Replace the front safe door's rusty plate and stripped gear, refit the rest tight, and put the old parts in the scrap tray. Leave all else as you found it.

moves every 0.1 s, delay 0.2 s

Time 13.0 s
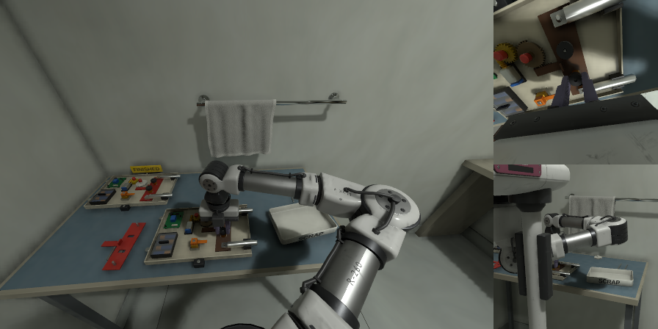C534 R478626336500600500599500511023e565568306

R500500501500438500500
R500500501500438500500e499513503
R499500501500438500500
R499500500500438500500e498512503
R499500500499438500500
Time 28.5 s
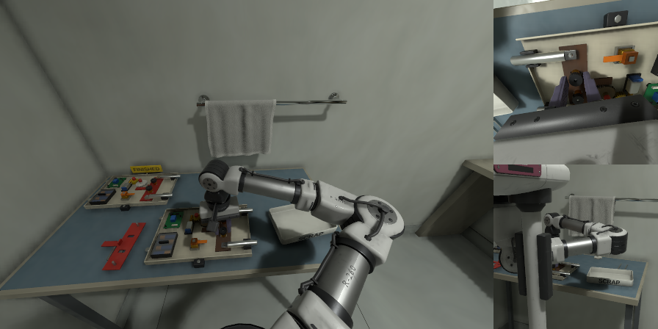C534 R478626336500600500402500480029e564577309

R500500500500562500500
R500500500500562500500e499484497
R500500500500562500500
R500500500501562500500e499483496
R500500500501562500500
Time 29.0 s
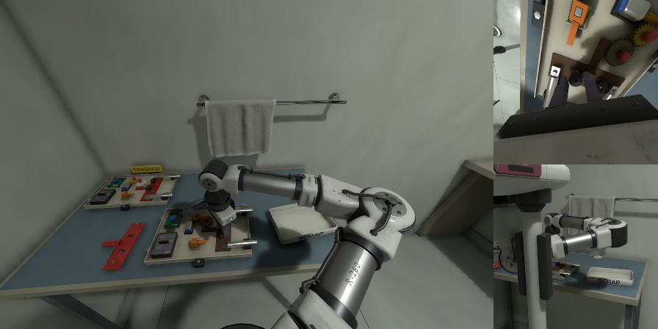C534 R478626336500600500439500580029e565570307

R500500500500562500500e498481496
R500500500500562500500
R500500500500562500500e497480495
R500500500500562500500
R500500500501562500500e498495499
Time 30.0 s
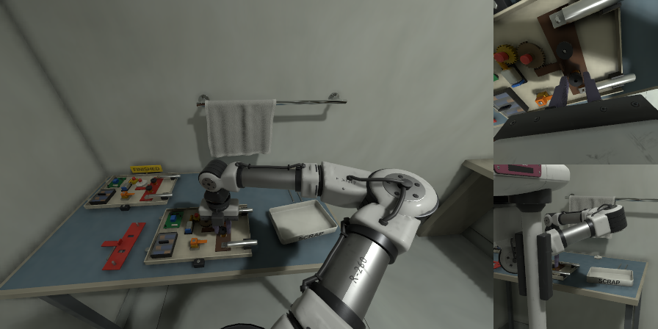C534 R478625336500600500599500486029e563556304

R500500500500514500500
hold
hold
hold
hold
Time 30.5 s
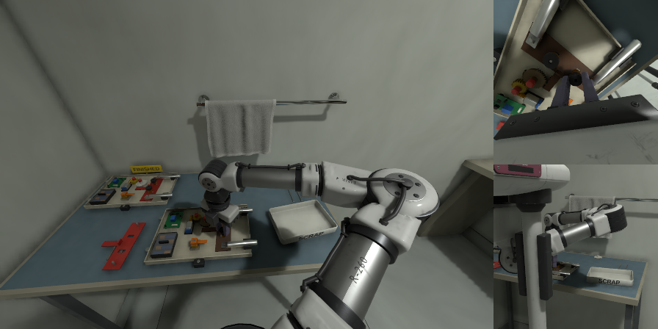C534 R478625336500600500584500445024e563556304

hold
R500500500500475500500
R500500500500450500500e503516504
R500500500499439500500
R500500500499439500500e502518505
R500500500499438500500
R500500500499438500500e501516504
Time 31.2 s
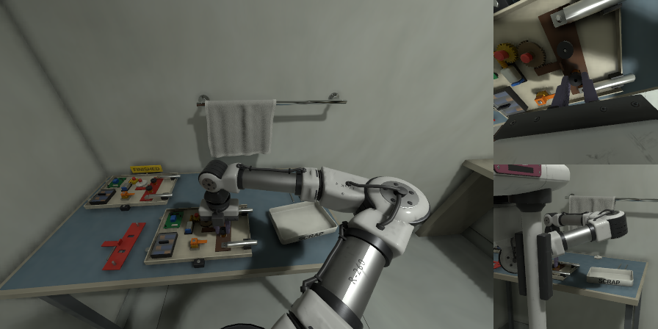C534 R478626336500600500599500510023e564562305

R500500500499438500500
R500500500499438500500e500515504
R500500500499438500500
R500500500499438500500e500514503
R499500500499438500500
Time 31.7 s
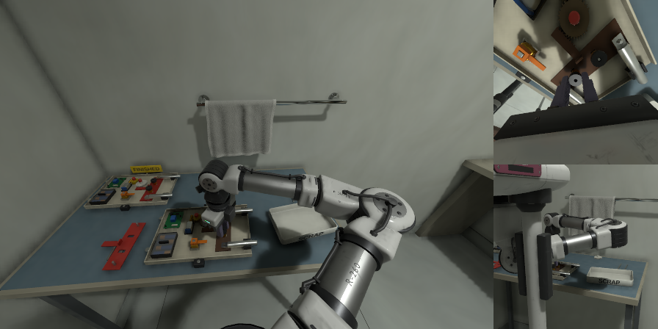C534 R479626336500600500545500590023e565571307

R499500500499438500500e499512503
R500500500499438500500
R500500500499438500500e499510502
R500499500499438499500
R500499500499438499500e500500501
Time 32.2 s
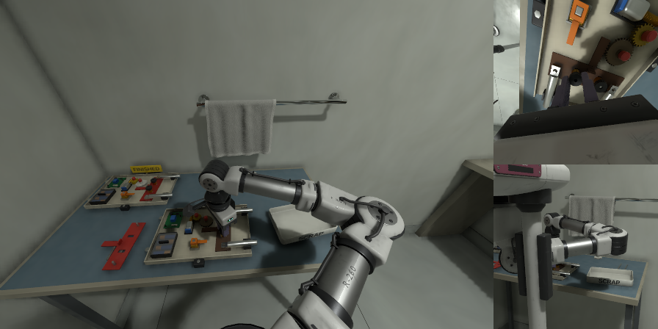C534 R479625336500600501430499572023e565578308

R500499500499438499500e499491500
R500498500499438499500e499496501
R500498500499438499500e498506503
R500498500500442500500e498507502
R500500500500463500500
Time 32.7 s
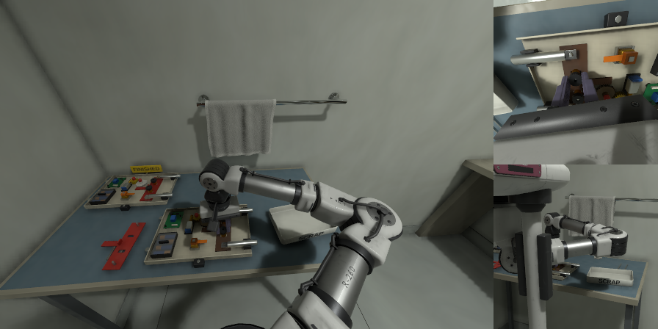C534 R479625336500600500405500468023e565579309

R500500500500485500500
hold
hold
R501490500
R503482500500503500500e501479496
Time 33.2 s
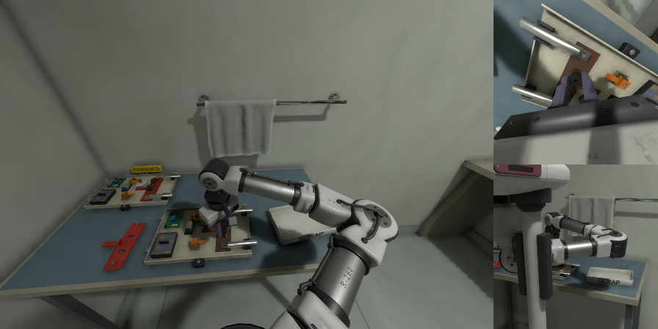C534 R478625336500600500428500430023e564582309

R507483502500514500500e505468490
R511489503500527500500e507474487
R515494504500541500500e510483485
R519496505500549500500e511487483
R522498506500553500500e512486480
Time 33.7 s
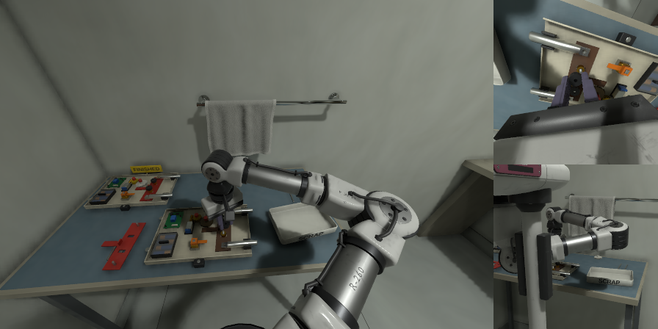C534 R482618337500600500412500452023e566572306

R523499506500553500500e512487479
R523500506500553499500e511487480
R523500506500553499500e509487481
R523500506501554499500e509491482
R522500506501554500500e509496483
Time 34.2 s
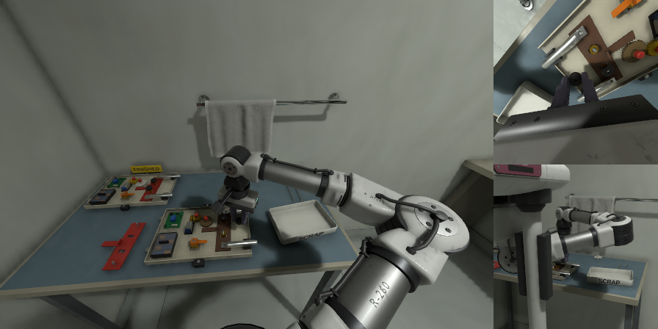C534 R493618340500600500410500544023e572565296

R522500506501553500500e507495484
R521501506500553500500e505489484
R519503505500554499500e503485485
R517506504500551500500e502488487
R515511504500538500500e503495490
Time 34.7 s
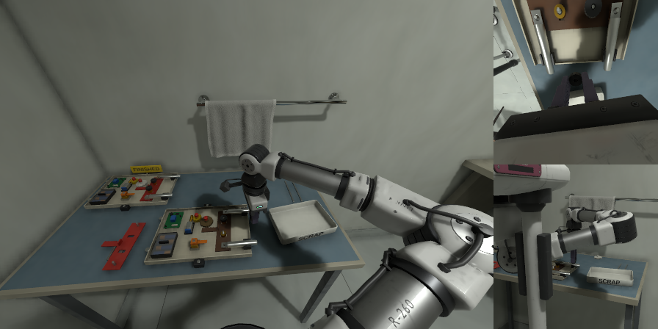C534 R505618343500600500486500599023e576561287

R512516503500523500500e503501494
R508526502500511500500e503509499
R504532501e504515502
R500528500e502513504
R499518500
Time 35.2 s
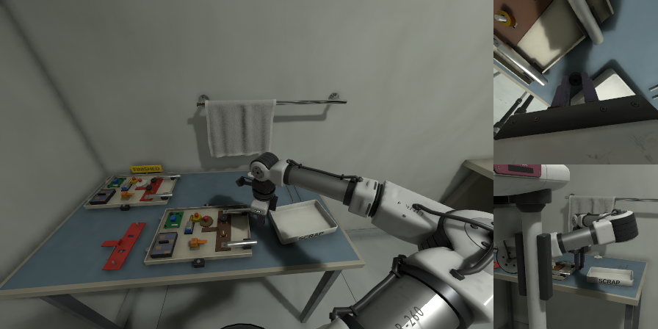C534 R511627345500600499535501593023e577559283

R500508500
hold
hold
R501501500500500500511
R501500500
hold
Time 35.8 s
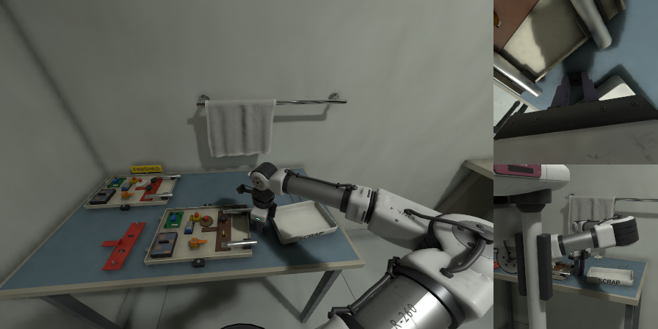C534 R511633345500600500535500594023e578563284

hold
hold
hold
R500489500
R499477500
R496469500
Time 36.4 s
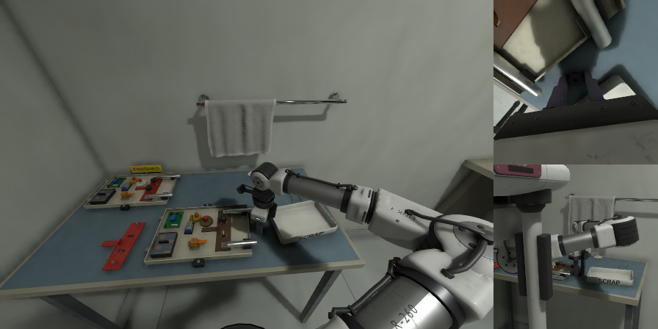C534 R511633345500600500535500594034e578563284

R493470501500503500500e493482502
R490479502500518499500
R488489502500535499500e494495510
R484495502500547500500e494500512
R481497502501551500500e494505515
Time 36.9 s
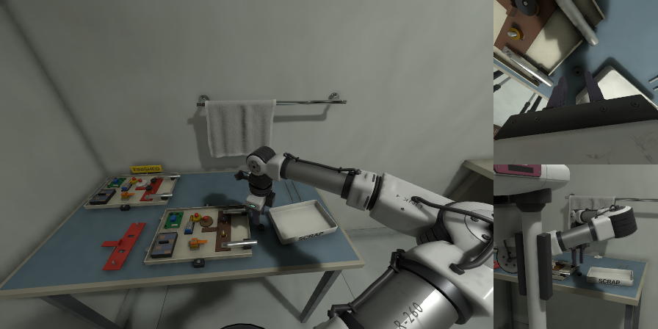C534 R508620345501600500551500586034e575556284

R479498502501553500500e490500517
R478499503500553500500e490500518
R477500503500553500500e489500519
R477501503501553500500e488499518
R478500503501553500500e489501517
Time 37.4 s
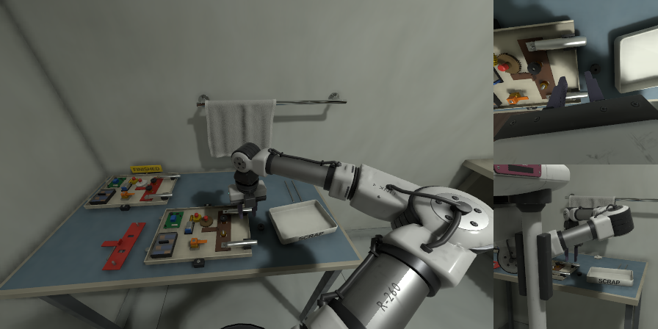C534 R498618346500600500599500511034e571556292

R478500503501553500500e487498517
R477500503500553500500e487504519
R477501503500553500500e486501518
R479503503501553500500e486493513
R482504502501550500500e485486509
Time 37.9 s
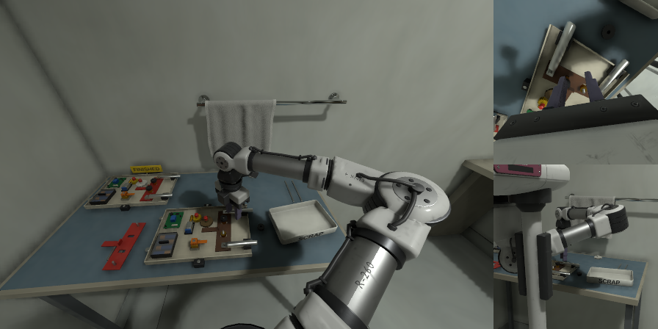C534 R486619348500600499566499425034e565556302

R485508501501538500500e488490508
R489512501500523500500e491497508
R494515501500511500500e495502506
R498515501500503500478
R499510500
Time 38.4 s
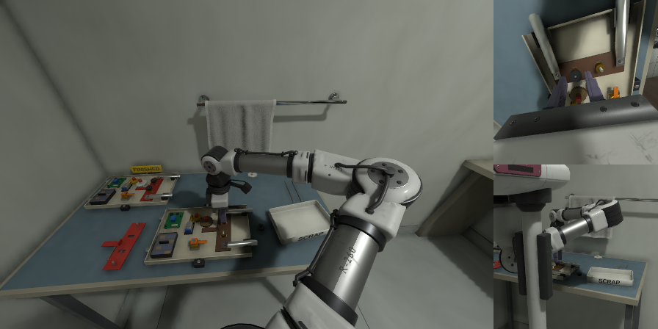C534 R478623349500600500505499400034e558553307

hold
hold
hold
hold
hold
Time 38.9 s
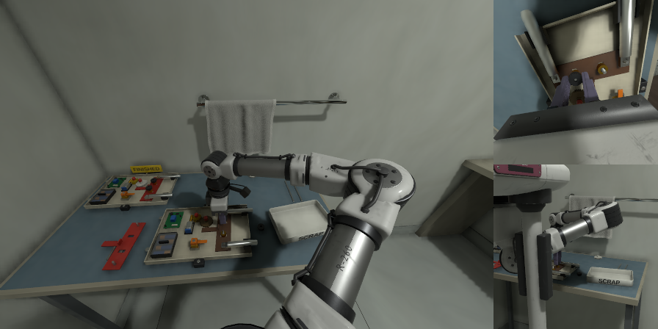C534 R477626349500600500504500400024e557554309

hold
R501500500500476501500
R501500500500451501500e505515502
R500500500500439500500
R500500501500437500500e503516504
R500500501500437500500
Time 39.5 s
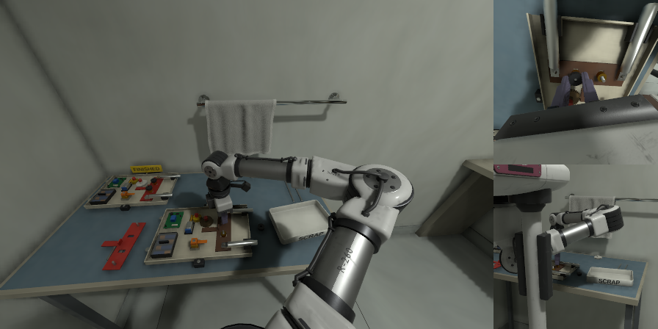C534 R477626349500600500547500412023e559557309

R500500501499438500500e502514503
R500500501499438500500
R500500501500438500500e501514503
R500500501500438500500
R499500501500438500500e500511503
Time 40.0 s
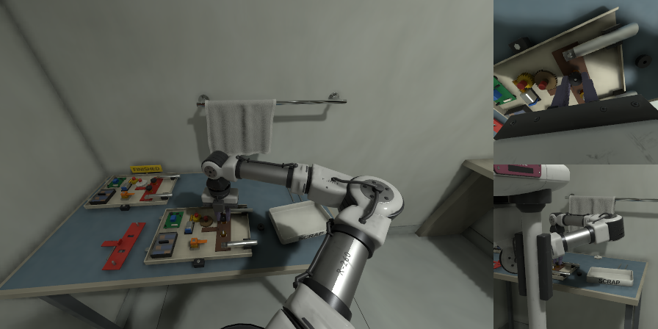C534 R477626349500600500600500505023e560566311

R499500501499438500500
R499500501499438500500e499511503
R499500501499438500500
R499500501499438501500e499509502
R498500501499438501500
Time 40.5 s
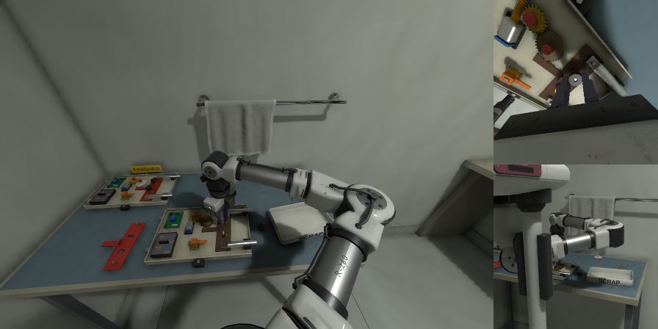C534 R478626349501600500540500592023e560572312

R498500501499439501500
R498500500499438501500e499510502
R499500500499438500500
R499499500499438500500e499508502
R499499500499438500500
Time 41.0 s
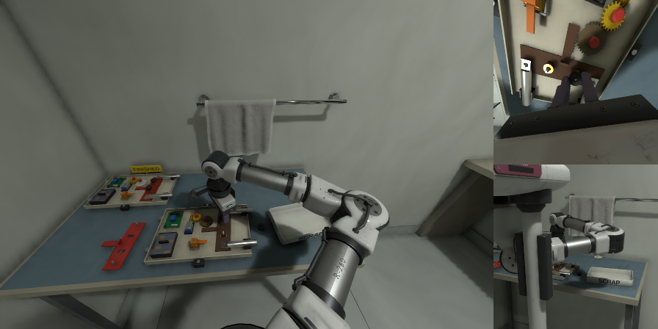C534 R478626349500600501435500576023e560578313

R499499500499438500500e498505502
R499499500499438500500
R499499499499438499500e500492500
R500499499499442499510e500485499
R500499500500463500506
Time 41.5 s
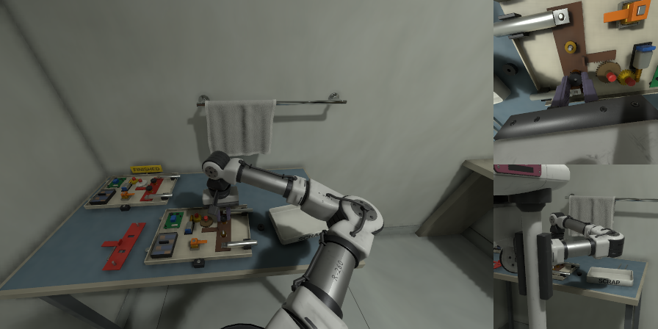C534 R477627349500600500403500474023e560582313

R500500500500485500500
hold
hold
hold
hold
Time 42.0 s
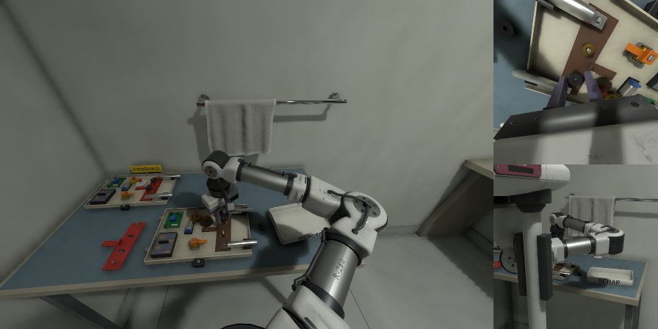C534 R477626349500600500424500435031e560579313

hold
R500499500500525500500e501495499
R500499500500550500500
R500500500500561500500e500491499
R500501500500562500500
R500500500500562500500e500488498
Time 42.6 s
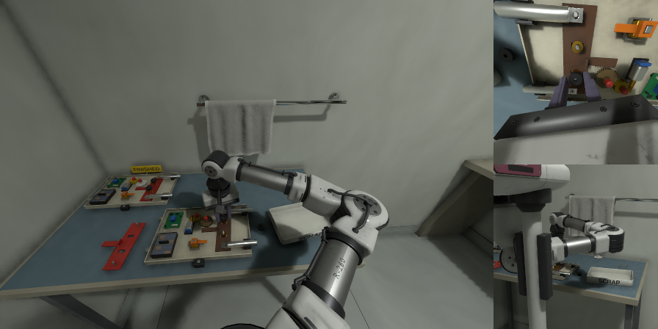C534 R477626349500600500403500475029e560578313

R500500500500562500500
R500500500501562499500e500487498
R500500500501562499500e500487498
R500500499500562500500e500486497
R500500500500562500500
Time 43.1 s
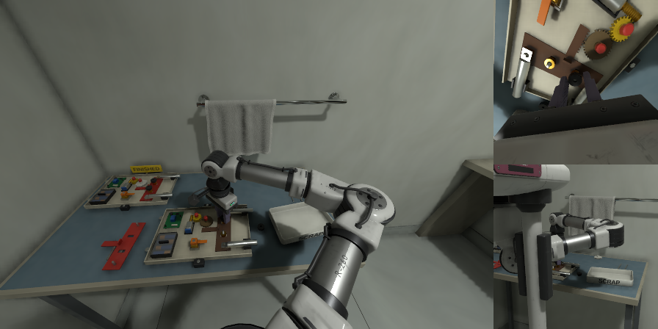C534 R477626349500600500427500569029e560572312

R500500500500562500500e500487497
R500500500501562500500
R501500500501562500500e499485496
R500500500500562500500
R500500500500562500500e497483497
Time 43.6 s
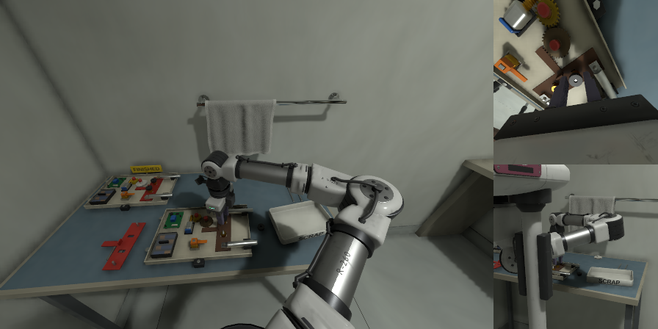C534 R477626349500600500530500595029e560565311

R500500500500561500500
R500500500501561500500
R500500500501562500500e500498499
R500500500500562500500
R500500500500562500500
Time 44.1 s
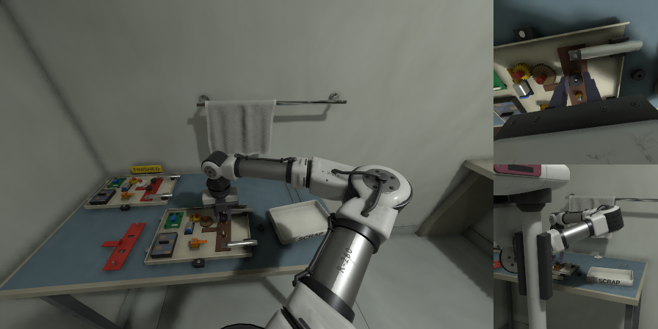C534 R477626349500600500599500515029e559558309

R500500500501562500500e500501500
R500500499501562500500
R500500500500562500500
R500499500500558500483e495484497
R499499500500537500500
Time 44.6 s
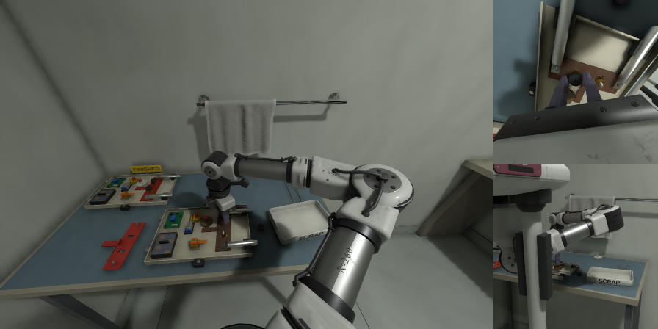C534 R477626349500600500546500411029e558557309

R500500500
R500501500500502500500
hold
hold
hold
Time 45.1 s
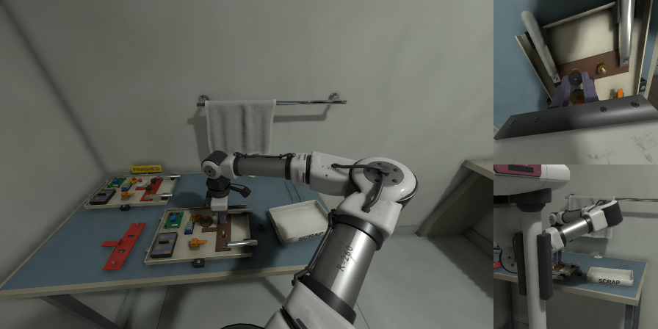C534 R477626349500600500504500400023e557553308

hold
R500500500500475500500
R500500500500450500500e504515503
R500500500500439500500
R500500501500439500500e504516503
R500500501499438500500
R500500501499438500500e502515504
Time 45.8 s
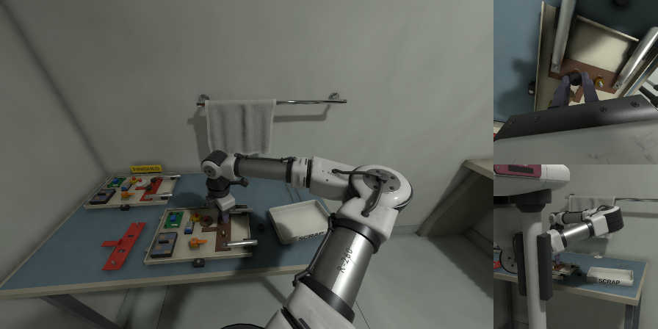C534 R477626349500600500566500425023e559558309

R500500501499438500500
R500500501499438500500e502514503
R500500501499438500500
R499500501500438500500e500512503
R499500501500438500500
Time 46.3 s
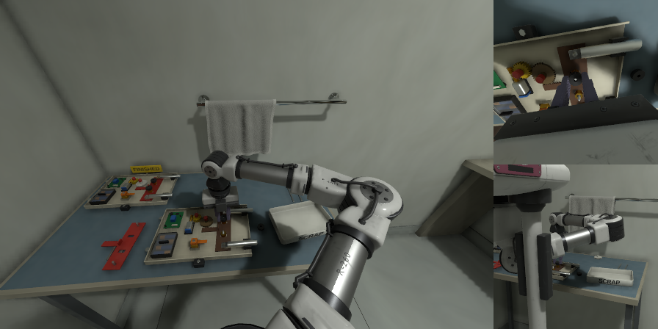C534 R478626349500600500596500526023e560566311

R499500501499438501500e499511503
R499500501499438501500
R499500501500438501500e499510502
R499500501500438501500
R499500501499438501500e499509502
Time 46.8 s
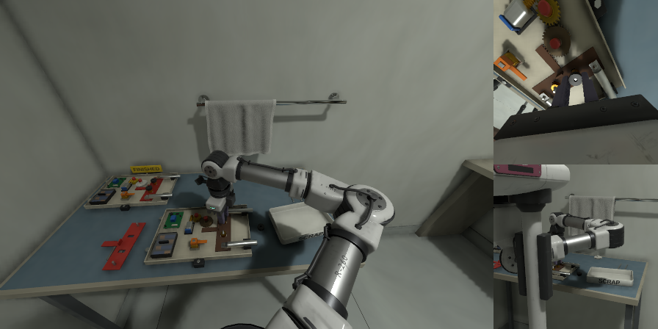C534 R478626349501600500518500598023e560573312

R499500500499438500500
R499500500499439500500
R499500500499438500500e499509502
R499500500499438500500
R499500500499438500500e498506502
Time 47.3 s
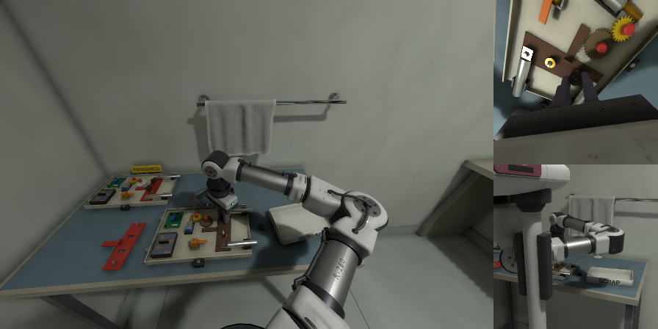C534 R478626349500600501420500560023e560579313

R499500500499438500500
R499500500499438500500e498497501
R500500500499442500510e500488499
R500500500500463500506
R500500500500486500500
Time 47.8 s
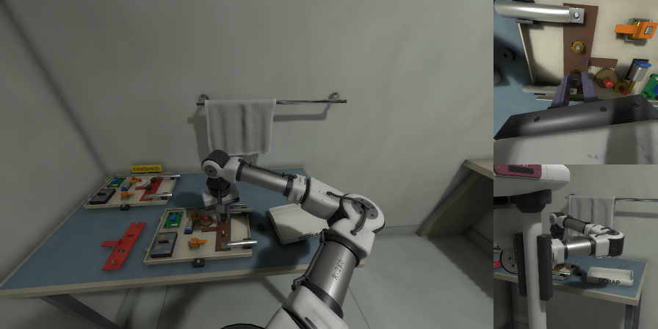C534 R477625349500600500411500454023e560581313

hold
hold
hold
hold
hold
hold
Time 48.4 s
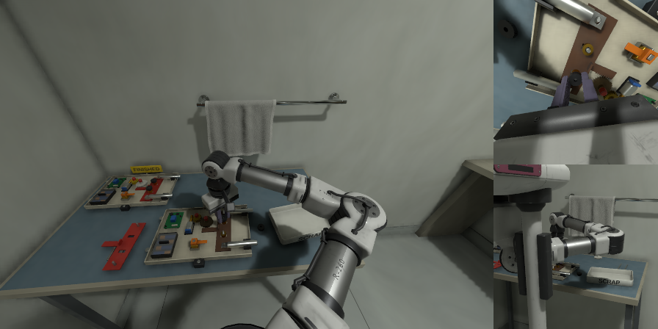C534 R477626349500600500424500436027e560579313

hold
R500500500500524500500e500493499
R500500500500549500500
R500500500500561500500e499489499
R500500500500562500500
R500500500500562499500e501488498
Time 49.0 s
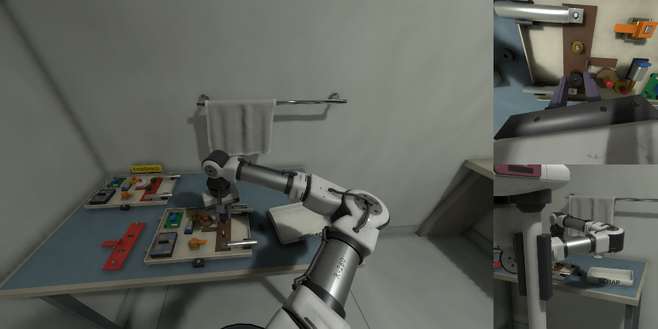C534 R477626349500600500403500475029e560577313

R500500500500562500500
R500500500501562500500e499487498
R500500500501562500500
R500500500500562500500e500486497
R500500500500562500500
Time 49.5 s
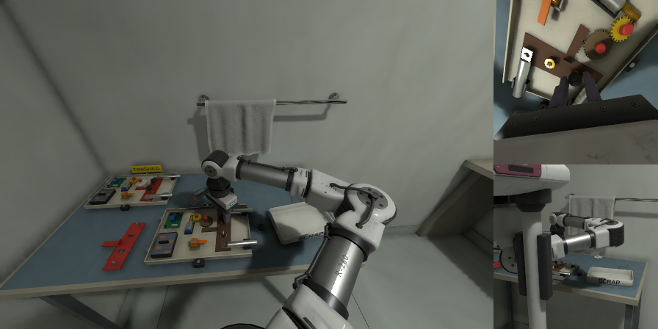C534 R477626349500600500436500576029e560572312

R500500500500562500500e497485498
R500500499500562500500
R501500500500562500500e498485497
R500500500500561500500
R500500500501561500500e496484497
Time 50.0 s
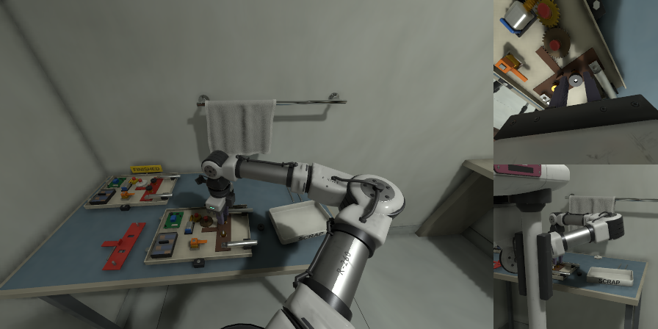C534 R477626349500600500541500591029e560565311

R500500500500562500500e496482496
R500500500500562500500e497489498
R500500500500562500500e500500500
R500500499500562500500
R500500500501562500500e501503500
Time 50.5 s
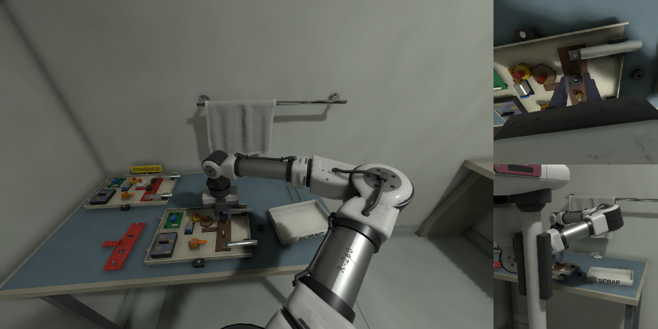C534 R477626349500600500600500503029e558557309

R500500500501562499500
R500501500500562500500
R500500500500562500500e500499500
R500500500501558500483e501504501
R500500500501537500500
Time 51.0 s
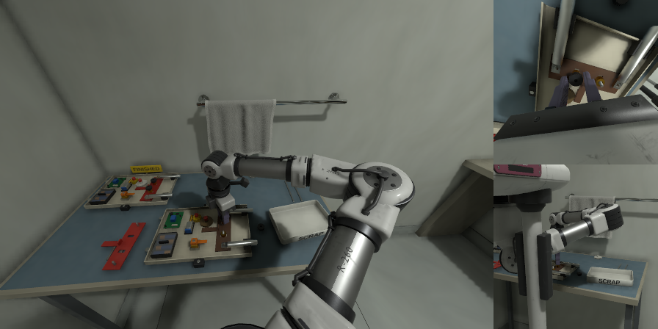C534 R477626349500600500556500417029e558556309

R500500500500514500500
hold
hold
hold
R500499500500475500500
R500499500499450500500e503514503
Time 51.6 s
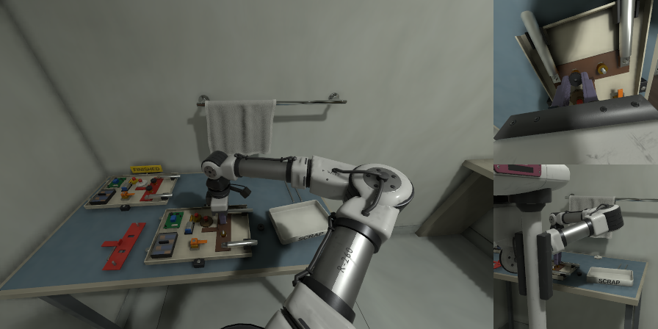C534 R477626349500600500504500400022e558557309

R500499500499439500500
R500499501499438500500e502516504
R500499501499438500500
R500499501499438500500e501513503
R500499501499438500500
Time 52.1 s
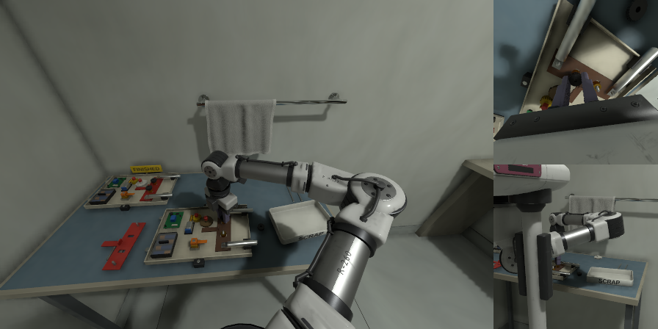C534 R477626349500600500574500433022e560563310

R500499501499438500500e500511503
R500499501500438500500
R499499501500439500500e500512503
R499499501500439500500e501511502
R499499501500438500500
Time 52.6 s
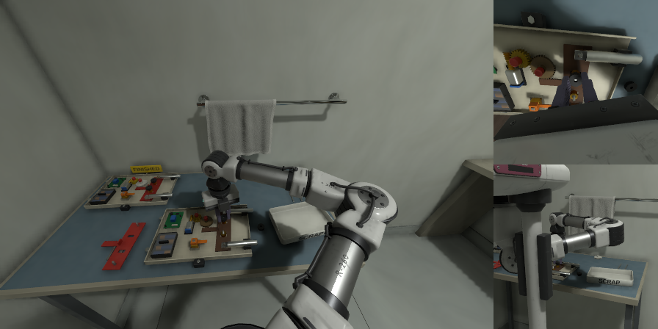C534 R478626349500600500588500547022e560571312

R500499501500438500500e501510501
R499499501499438501500
R499499501499438501500e500507501
R499499501499438500500
R499499501500438500500
